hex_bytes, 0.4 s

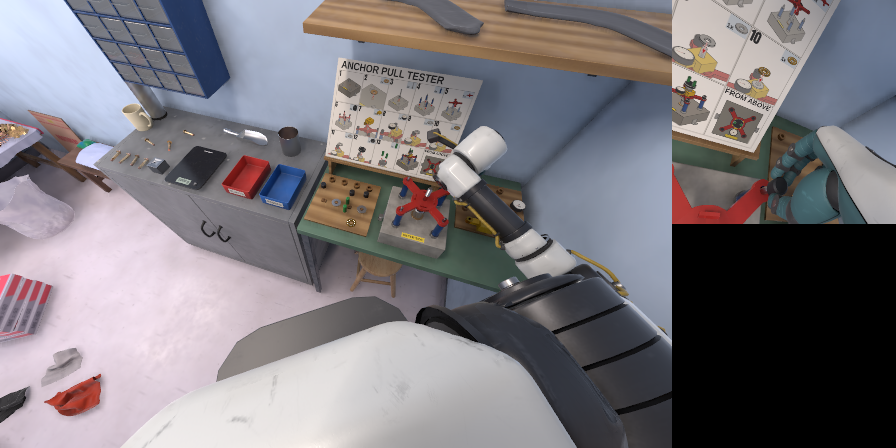R 341 524 466, 0 100 0, 62 0 78, 13, tips 14 31 125, 24 59 126, 6 60 125, -10 41 60, -22 40 55. Base. Camera 1537, 0 85 52, 100 0 0

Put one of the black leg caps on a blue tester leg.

80280D813800800800FFF800800800800800800800800800800800800800800800800800800
